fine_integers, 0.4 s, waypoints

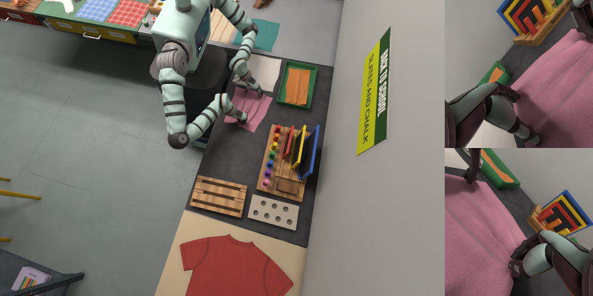R 351 -230 12, 1 -1 -100, 100 -2 1, 0, tips 14 32 103, 18 42 103, 3 38 105. L 365 -39 22, -1 1 -100, -100 7 1, 71, tips 13 3 106, 18 -80 105, 4 -82 105. Base. Camera 467 -766 1049, -16 32 -93, 96 29 -6
35051,-23020,1234,22345,21876,33,0,1387,3165,10326,1786,4248,10343,332,3768,10476,36546,-3863,2181,21441,-22946,-138,7140,1316,268,10551,1780,-8050,10516,354,-8213,10484,0,0,0

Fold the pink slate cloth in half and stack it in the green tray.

35065,-23039,1141,22343,21876,41,0,1784,6498,8377,1581,2293,9197,520,2509,9648,37284,-3909,1919,21135,-23261,-91,6221,1264,-268,10409,1778,-7560,10515,354,-7720,10483,-2,0,0
